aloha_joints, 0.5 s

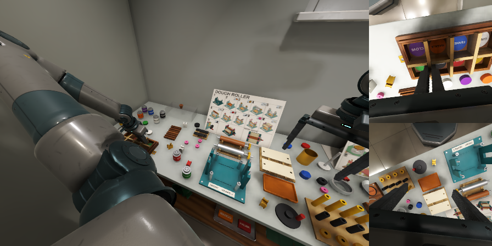R joints 102 11 -84 91 -78 98 -99, 575 33 266, 0 0 -100, 0 100 0, 128. L joints 40 125 -91 130 64 -29 54, 206 648 39, 23 13 -96, -50 87 0, 7. Torso joints 670. Base. Head 55 38. Camera 103 73 607, 45 64 -62, 82 -58 0
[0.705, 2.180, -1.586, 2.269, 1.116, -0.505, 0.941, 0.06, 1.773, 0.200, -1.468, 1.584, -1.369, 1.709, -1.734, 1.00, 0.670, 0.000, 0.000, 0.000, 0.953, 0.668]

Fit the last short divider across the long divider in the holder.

[0.705, 2.174, -1.587, 2.265, 1.113, -0.508, 0.944, 0.37, 1.773, 0.199, -1.469, 1.583, -1.369, 1.709, -1.734, 1.00, 0.669, 0.000, 0.000, 0.000, 0.953, 0.668]
